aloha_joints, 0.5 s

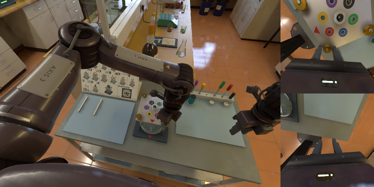R joints 120 59 -124 115 -76 10 122, 431 -281 272, 0 0 -100, 36 -93 0, 34. L joints 96 9 -110 94 -70 5 57, 433 -13 193, 0 0 -100, 89 -46 0, 36. Torso joints 824. Base. Camera 129 20 749, 60 19 -78, 29 -96 0
[1.680, 0.156, -1.920, 1.635, -1.230, 0.083, 0.995, 0.33, 2.094, 1.026, -2.171, 2.011, -1.328, 0.170, 2.133, 0.31, 0.824, 0.000, 0.000, 0.000]

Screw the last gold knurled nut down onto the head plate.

[1.671, 0.155, -1.911, 1.631, -1.241, 0.077, 1.712, 0.00, 2.094, 1.025, -2.171, 2.011, -1.328, 0.169, 2.133, 0.31, 0.824, 0.000, 0.000, 0.000]
